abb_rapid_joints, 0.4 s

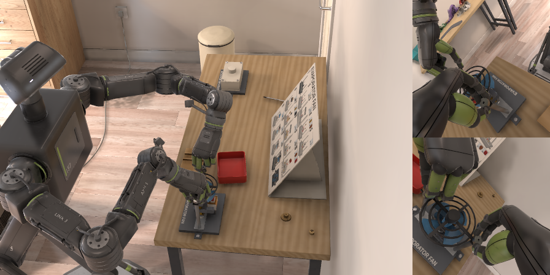R joints 85 30 -82 114 54 -81 67, 478 -30 1009, 0 0 -100, 96 28 0, 10, tips 15 34 124, 24 60 125, 6 59 125, -10 41 58, -21 40 53. L joints 77 36 -67 84 110 -86 -61, 477 111 1008, 0 0 -100, 31 95 0, 11, tips 16 -34 124, 23 -60 126, 6 -58 124, -10 -41 57, -21 -39 52. Torso joints 437. Base. Camera 781 -1083 2193, -18 74 -65, 98 18 -7
T_ROB_R: MoveAbsJ [84.9,30.2,-82.3,113.5,54.0,-81.3,67.5], vmax, fine, tool0;
T_ROB_R: g_MoveTo 10.2;
T_ROB_R: Set_thumb [15.2,34.0,123.7];
T_ROB_R: Set_index [24.3,59.8,124.9];
T_ROB_R: Set_middle [5.6,58.7,124.6];
T_ROB_R: Set_ring [-9.6,41.0,57.7];
T_ROB_R: Set_little [-21.3,40.4,52.7];
T_ROB_L: MoveAbsJ [76.8,35.9,-67.2,83.6,110.2,-86.0,-61.3], vmax, fine, tool0;
T_ROB_L: g_MoveTo 10.9;
T_ROB_L: Set_thumb [15.7,-33.5,123.9];
T_ROB_L: Set_index [23.5,-60.4,125.6];
T_ROB_L: Set_middle [6.1,-58.3,124.1];
T_ROB_L: Set_ring [-9.7,-41.0,57.4];
T_ROB_L: Set_little [-21.0,-39.5,52.2];
Set_torso [436.9];
Set_base [0.0,0.0,0.0];

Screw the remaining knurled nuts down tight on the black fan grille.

T_ROB_R: MoveAbsJ [84.9,29.8,-81.8,113.5,53.8,-82.4,68.1], vmax, fine, tool0;
T_ROB_R: g_MoveTo 16.6;
T_ROB_R: Set_thumb [15.2,30.0,123.9];
T_ROB_R: Set_index [24.4,63.6,124.8];
T_ROB_R: Set_middle [5.6,62.9,124.7];
T_ROB_R: Set_ring [-9.6,41.0,58.7];
T_ROB_R: Set_little [-21.4,40.4,53.5];
T_ROB_L: MoveAbsJ [77.3,36.0,-67.7,83.4,111.1,-86.2,-62.4], vmax, fine, tool0;
T_ROB_L: g_MoveTo 16.8;
T_ROB_L: Set_thumb [16.0,-29.2,124.1];
T_ROB_L: Set_index [23.8,-64.4,125.8];
T_ROB_L: Set_middle [6.1,-61.7,124.4];
T_ROB_L: Set_ring [-9.7,-41.0,58.4];
T_ROB_L: Set_little [-21.0,-39.5,53.2];
Set_torso [435.4];
Set_base [0.0,0.2,0.0];
